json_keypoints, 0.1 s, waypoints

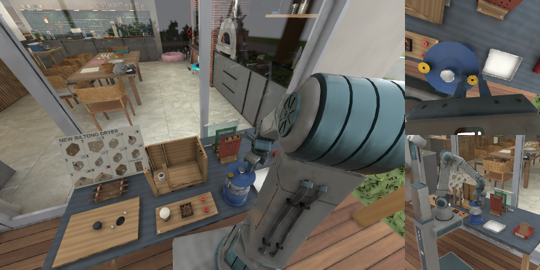R 352 -162 219, 1 0 -100, 47 -88 0, 24. Base. Camera 7 135 758, 75 -14 -65, -18 -98 0
{"arm": {"points": [351.0, -161.9, 339.0, 342.1, -142.3, 219.0, 362.8, -180.9, 219.1]}, "base": [0.0, 0.0, 0.000]}

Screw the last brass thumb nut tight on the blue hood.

{"arm": {"points": [351.7, -161.3, 339.2, 354.9, -151.1, 219.2, 351.4, -170.8, 219.1]}, "base": [0.1, 0.0, 0.000]}
